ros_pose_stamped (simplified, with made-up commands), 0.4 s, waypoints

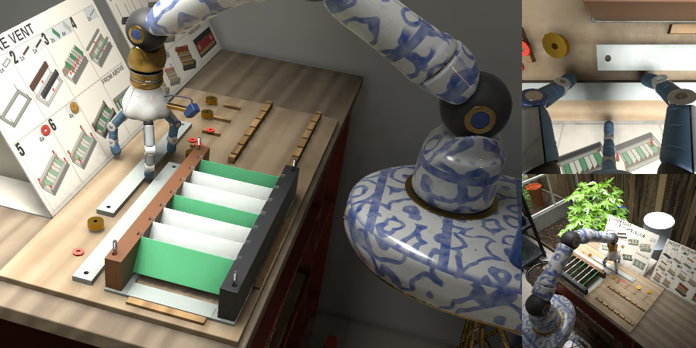R 626 13 34, 0 0 -100, 50 87 0, 104, tips 0 -61 147, 52 30 147, -52 30 147. Camera 147 1092 707, 19 -84 -51, -96 -28 9
pose: {position: {x: 0.6262, y: 0.0132, z: 0.0337}, orientation: {x: 0.259, y: 0.966, z: 0.001, w: 0.000}}
gripper: {position: 0.1043}
thumb: {thumb_x: 0.0000, thumb_y: -0.0606, thumb_z: 0.1469}
index: {index_x: 0.0519, index_y: 0.0299, index_z: 0.1470}
middle: {middle_x: -0.0521, middle_y: 0.0298, middle_z: 0.1469}

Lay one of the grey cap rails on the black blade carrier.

pose: {position: {x: 0.6319, y: 0.0128, z: 0.0293}, orientation: {x: 0.259, y: 0.966, z: 0.001, w: 0.001}}
gripper: {position: 0.1051}
thumb: {thumb_x: 0.0000, thumb_y: -0.0604, thumb_z: 0.1469}
index: {index_x: 0.0525, index_y: 0.0300, index_z: 0.1469}
middle: {middle_x: -0.0526, middle_y: 0.0299, middle_z: 0.1469}
